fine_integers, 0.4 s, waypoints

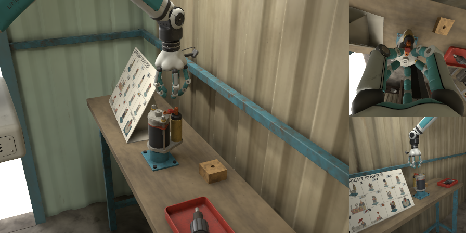R 671 200 264, 0 0 -100, -74 -67 -1, 40, tips 0 -29 147, 26 -9 147, 16 22 147, -17 22 147, -27 -9 147. Camera 132 -825 757, 42 78 -45, 88 -47 0
67095,19976,26426,-28633,12789,-22,4024,0,-2893,14684,2643,-884,14653,1633,2239,14675,-1657,2221,14653,-2654,-876,14651

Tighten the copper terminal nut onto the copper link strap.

58403,20734,33128,-31341,2699,23,7492,0,-4677,14686,4474,-1454,14653,2732,3815,14675,-2758,3814,14653,-4497,-1469,14652
